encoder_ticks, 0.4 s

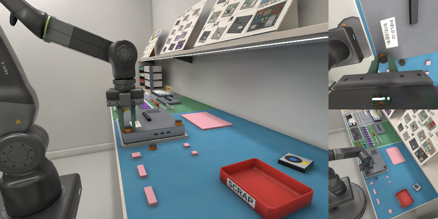R joints -10 4 108 0 68 107, 362 -13 64, -1 0 -100, 99 -12 -1, 24. Torso joints 256. Base. Camera 321 -582 256, 27 93 -24, 96 -29 -3
1939,2095,3273,2051,2827,3261,24,256,0,0,2048

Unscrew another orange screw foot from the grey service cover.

1938,2092,3274,2047,2824,2625,20,257,0,0,2048
